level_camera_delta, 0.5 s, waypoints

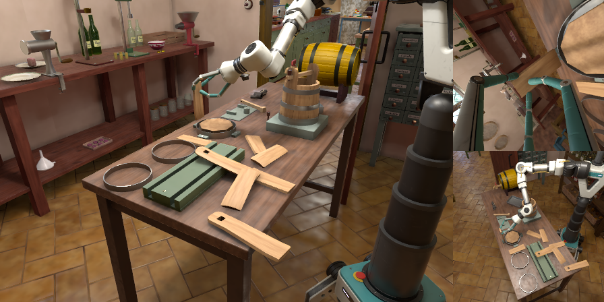R -105 356 1249, -72 54 43, -22 41 -88, 33, tips 0 -32 199, 5 3 194, -27 17 199. Base. Camera 517, 0 45 89, 100 0 0

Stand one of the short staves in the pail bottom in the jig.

R514510492500498500484t501514497i500500500m515482494 B500500500
